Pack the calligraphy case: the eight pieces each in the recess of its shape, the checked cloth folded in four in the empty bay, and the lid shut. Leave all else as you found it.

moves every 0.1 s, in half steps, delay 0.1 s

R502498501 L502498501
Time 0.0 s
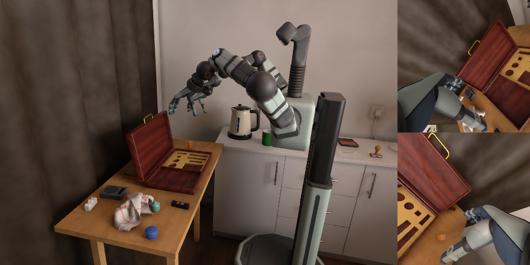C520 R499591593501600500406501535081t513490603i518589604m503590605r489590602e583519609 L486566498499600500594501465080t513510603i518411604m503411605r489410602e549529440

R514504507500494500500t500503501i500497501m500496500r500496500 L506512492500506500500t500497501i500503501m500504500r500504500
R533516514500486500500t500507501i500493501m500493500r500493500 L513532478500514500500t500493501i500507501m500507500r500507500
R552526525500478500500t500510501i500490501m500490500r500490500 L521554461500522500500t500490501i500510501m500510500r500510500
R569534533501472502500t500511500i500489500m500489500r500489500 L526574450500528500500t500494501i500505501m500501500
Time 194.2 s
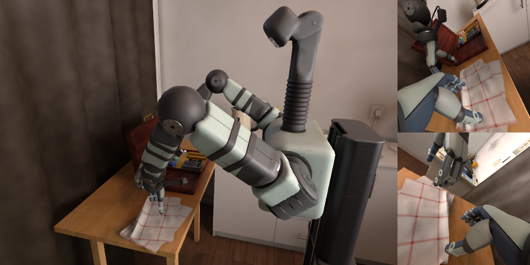C520 R456631464504600498425502434061t513503605i518575606m503577605r490578603e520533490 L468628428506600499533497406064t512499605i518422605m503422605r489422602e494528362

R528518517501536504500t500499500i500501500m501500500 L497502488496464501500
R528518517501538502500 L497500488496464501500
R529520515501538502500 L498500486498464499500
R528520513501536504500 L498500486498466499500
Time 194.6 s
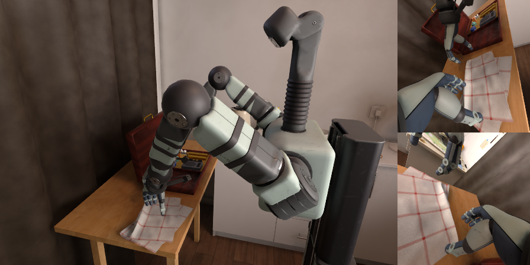C520 R462636468502600498409501458061t513503605i518576606m504577605r490577603e522530490 L467628425507600498557495418063t512499605i518423605m504423605r489422602e496525363

R527518515501536504500m499500500 L498502486496466501500
R527518515501536502500 L498502486496464501500
R529520515501536502500 L498500486496464499500
R529520515501538502500 L498500486496464499500
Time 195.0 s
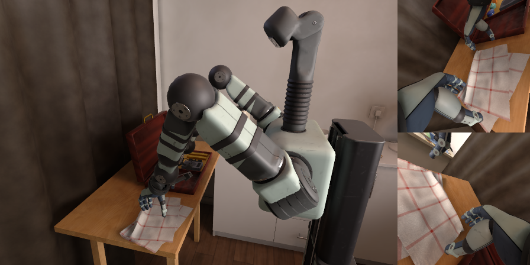C520 R467640471499600499401499485062t512502605i518576605m503577605r490577603e523529487 L466628422507600498577493436063t512499605i518423605m504423605r489422602e498523367

R526518514501536502500 L498502486496466501500
R519518509502532501500 L499502488498466501500
R514522507502524501500 L499500488498470499500
R512534505501512502500 L499500490498476499500
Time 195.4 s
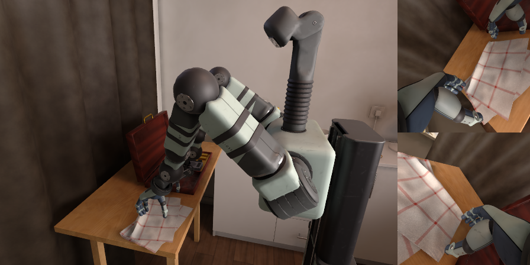C520 R472644474498600500401498510062t512502605i518576605m503577605r490577603e520530482 L465629419508600498590492458063t512499605i518423605m504423605r489422602e501521373

R509544504500504500500 L500500494498484501500
R505542503
R502532501
R502516499
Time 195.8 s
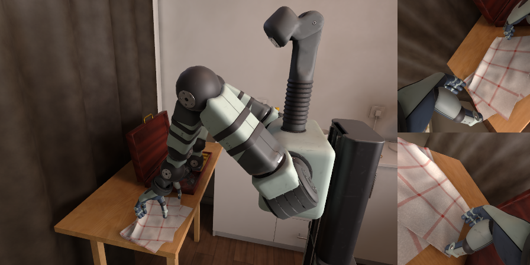C520 R473653475498600500401498514062t512502605i518576605m503577605r490577603e516537481 L465629418509600498594491467063t512499605i518423605m504423605r489422602e502520377

hold
Ri500499500m500499500r500499500
Rt500505500i500497500m500498500r500495500
R502502499t501509500i500494500m500497500r500494500
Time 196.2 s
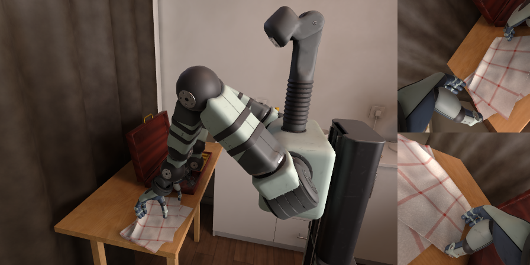C520 R473654475498600500401498514062t512502605i518576605m503576605r490577603e515539481 L465629418508600498594491467063t512499605i518423605m504423605r489422602e502520377

Rt501511500i500494500m500496500
R502504499t501508500r500496500
Ri500497500m500496500r500495500
Rt500503500r500495500
